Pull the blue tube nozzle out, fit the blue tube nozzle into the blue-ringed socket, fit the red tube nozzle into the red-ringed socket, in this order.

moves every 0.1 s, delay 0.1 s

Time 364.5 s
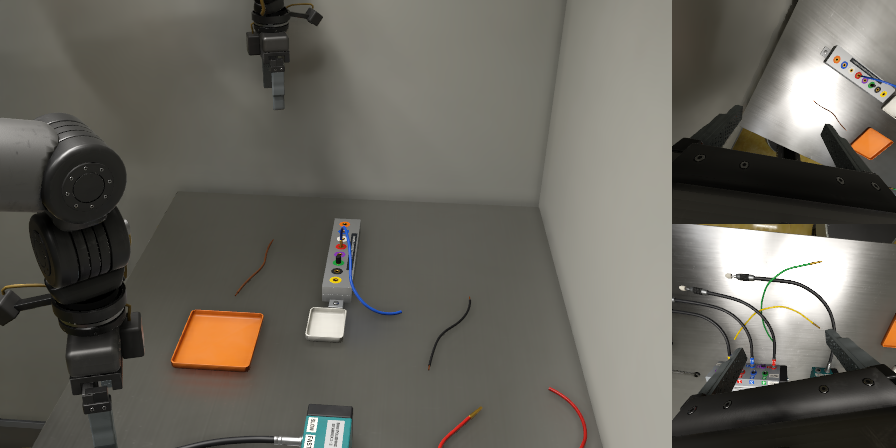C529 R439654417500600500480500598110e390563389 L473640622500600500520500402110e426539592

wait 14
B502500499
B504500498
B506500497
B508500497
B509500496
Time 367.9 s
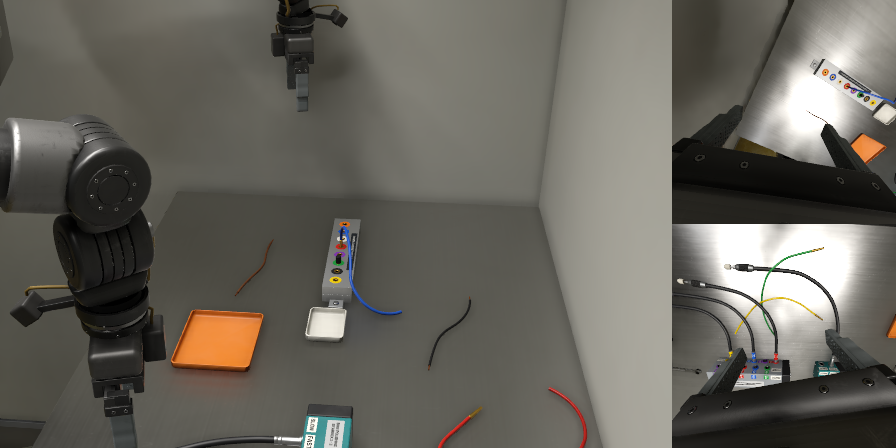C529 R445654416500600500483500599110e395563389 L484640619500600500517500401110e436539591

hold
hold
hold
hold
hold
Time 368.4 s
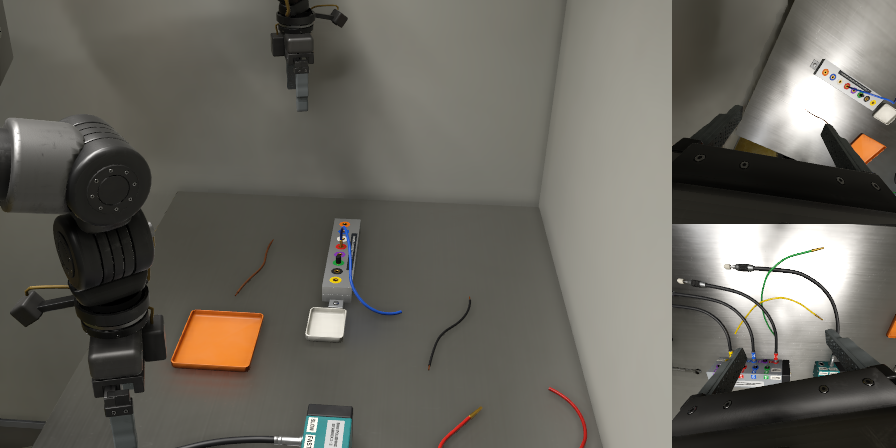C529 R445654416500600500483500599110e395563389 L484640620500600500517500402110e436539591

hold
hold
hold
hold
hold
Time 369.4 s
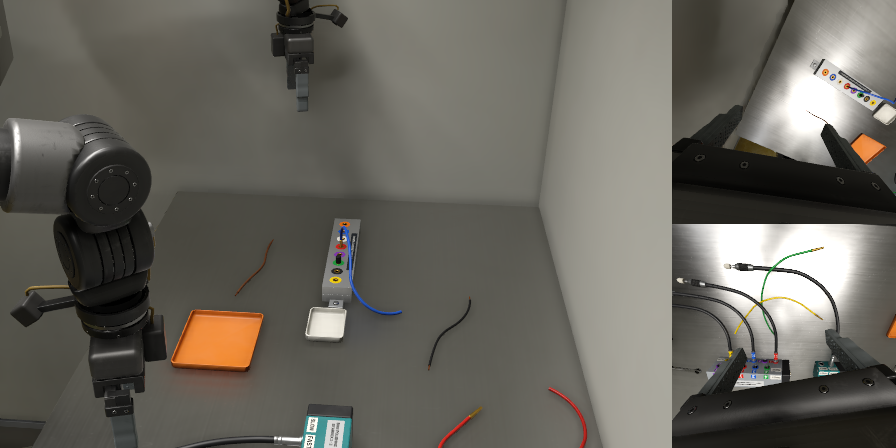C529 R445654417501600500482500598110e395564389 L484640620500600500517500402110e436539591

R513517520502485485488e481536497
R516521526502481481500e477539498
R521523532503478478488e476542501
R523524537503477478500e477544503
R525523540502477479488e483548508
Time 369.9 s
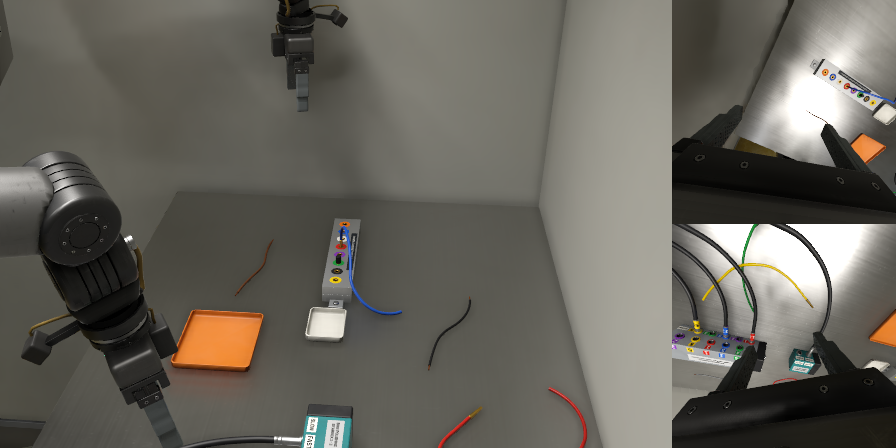C529 R452663427526596507457505590073e386580388 L484640619500600500517500402110e436539591

R527521543500478481500e490552513
R528520546498477483488e497557519
R529517550494478484500
R529515552491478485488
R529511555488478486500
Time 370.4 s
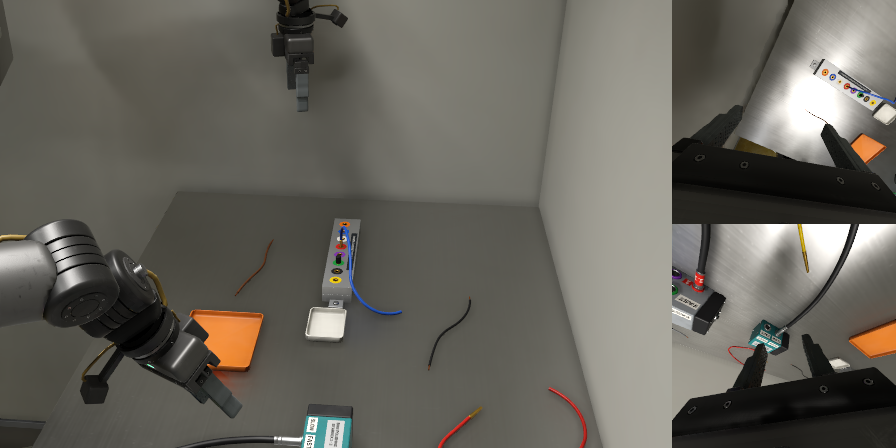C529 R466673447549585519430525567049e383606396 L484640619500600500517500401110e436539591

R527509555485478487491
R525505554482479488500
R522504552481479488494
R520501549480480489500
R516501545480480489500
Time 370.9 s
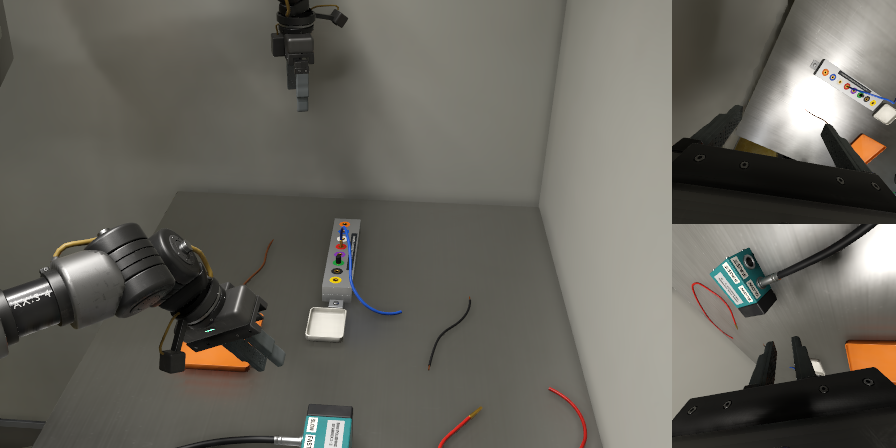C529 R479677473559579517420554527022e395628413 L484640619500600500517500402110e436539591

R514499540481481490500
R511499537483482491500
R511498535483482491500
R509499535483481490500
R509498536482480490500
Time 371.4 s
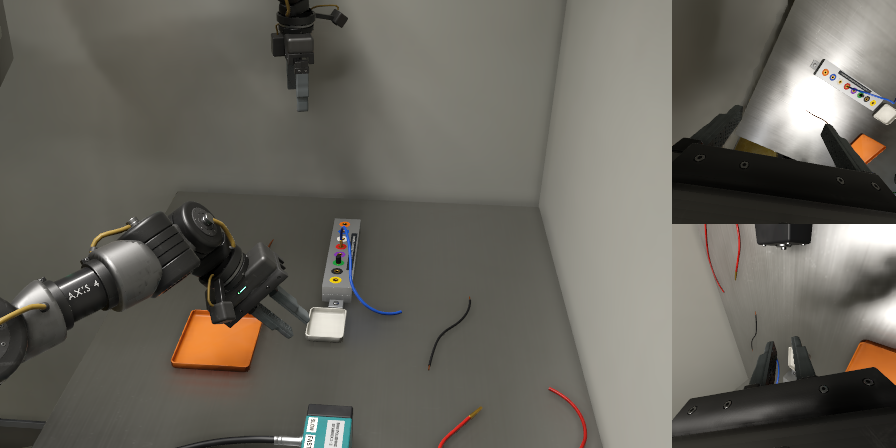C529 R487677494566574513428567482022e404636427 L484640619500600500517500402110e436539591

R508498537482478490500
R507498539481477489500
R506499541480476488500
R506500544478476487500
R505500544478476487500
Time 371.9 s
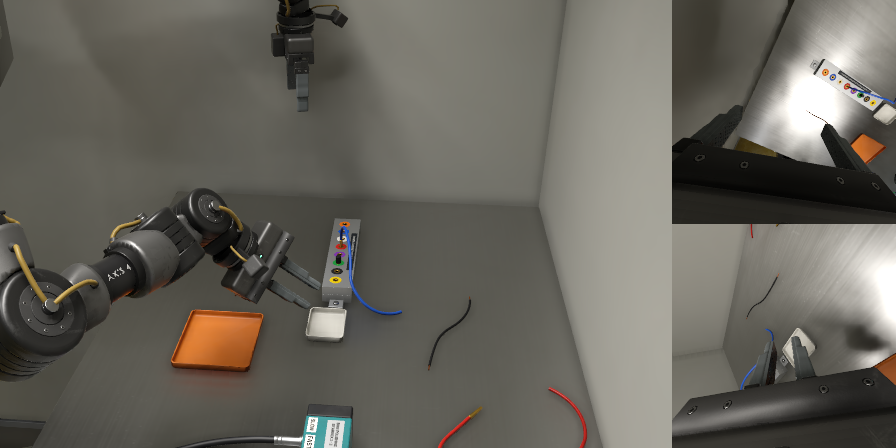C529 R491677512573567516455564438022e417634434 L484640619500600500517500402110e436539591

R503500547478476486500
R502501548479476484500
R501503550479477482500
R500504551480478481500
R498506555482479480500
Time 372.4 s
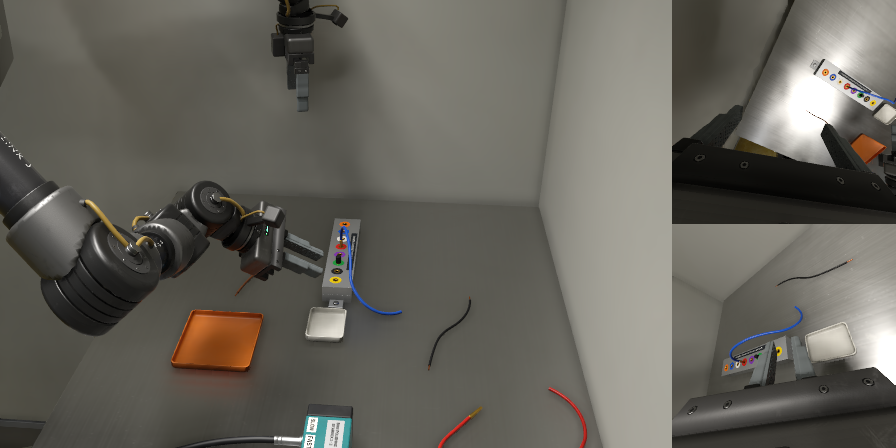C529 R494678535580555524501539408022e434629451 L484640619500600500517500402110e436539591

R497507556485480478500
R497509555488483478500
R499511551491486480500
R502511542494490485500
R505511531497493490500
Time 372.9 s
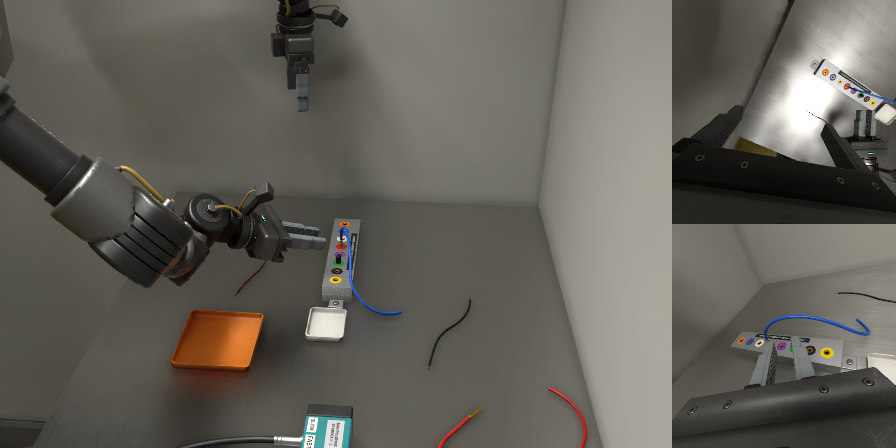C529 R494682562586533538538507408022e438631477 L484640620500600500517500402110e436539591

R506510519499496495500
R506508509
R504504502500500500500
hold
hold
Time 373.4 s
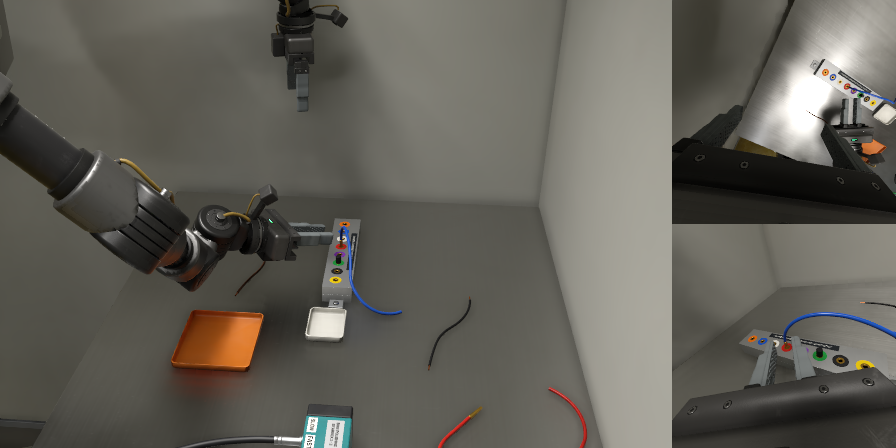C529 R497685572586526543545500411022e436634487 L484640620500600500517500402110e436539591

hold
hold
hold
hold
hold
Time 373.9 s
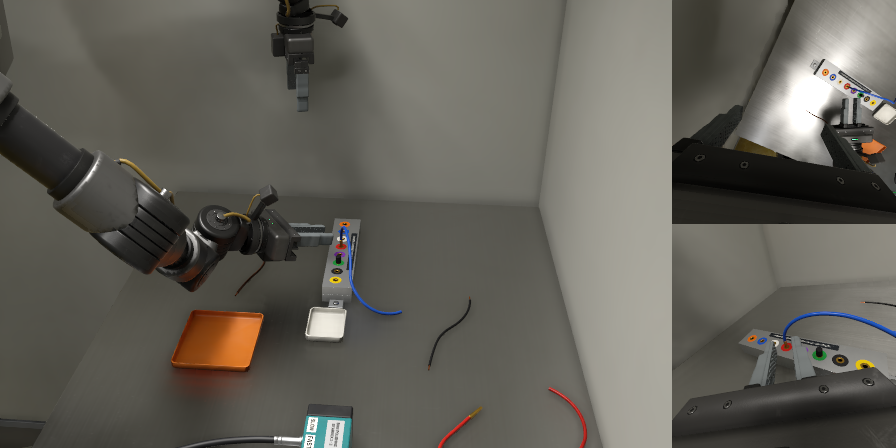C529 R497686572586526543545500410022e436634487 L484640620500600500517500402110e436539591

R502502502
R505504504
R510506506
R513508507
R514509507
